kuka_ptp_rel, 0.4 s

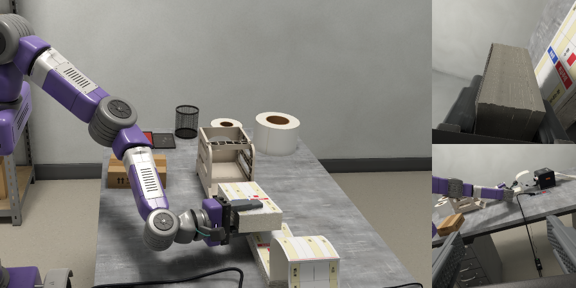R joints 32 51 7 98 50 79 37, 433 -120 256, -3 100 -7, 99 2 -11, 94. L joints 72 99 72 49 -15 -87 35, 358 741 91, -21 98 -3, 16 0 -99, 48. Torso joints 261. Camera 1206 447 681, -88 20 -42, 18 98 8

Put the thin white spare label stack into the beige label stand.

R: PTP_REL {A1 0.01, A2 -0.05, A3 0.00, A4 0.09, A5 0.00, A6 -0.02, A7 -0.05}
L: PTP_REL {A1 3.63, A2 -0.75, A3 -0.69, A4 5.55, A5 -0.27, A6 -1.95, A7 -0.13}
L: GRIP(7.7)
